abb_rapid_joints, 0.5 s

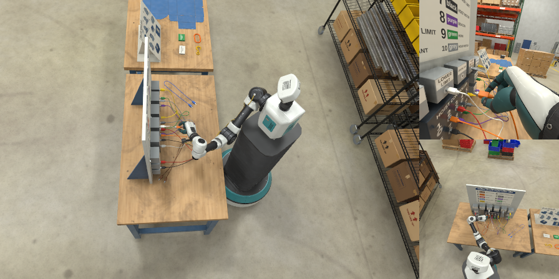R joints 43 -7 75 -85 -109 101, 505 -346 315, 21 -65 -73, -58 -68 44, 3, tips 16 35 125, 16 61 126, 6 45 64, -10 42 58, -22 41 53. Torso joints 359. Base. Camera 1094 365 1968, -37 -29 -88, -77 63 12
MoveAbsJ [42.6,-7.2,75.5,-84.7,-109.5,101.1], vmax, fine, tool0;
g_MoveTo 2.9;
Set_thumb [16.0,34.8,124.7];
Set_index [15.7,60.6,125.7];
Set_middle [6.2,44.8,64.3];
Set_ring [-10.2,42.1,58.1];
Set_little [-21.6,41.0,52.6];
Set_torso [359.5];
Set_base [0.0,0.0,0.0];

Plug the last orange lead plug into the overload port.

MoveAbsJ [42.7,-7.3,75.3,-84.8,-109.5,101.1], vmax, fine, tool0;
g_MoveTo 0.1;
Set_thumb [16.7,41.3,123.0];
Set_index [16.5,54.1,124.1];
Set_middle [6.2,44.9,64.5];
Set_ring [-10.3,42.1,58.1];
Set_little [-21.2,41.0,52.6];
Set_base [-32.0,-52.9,-0.2];
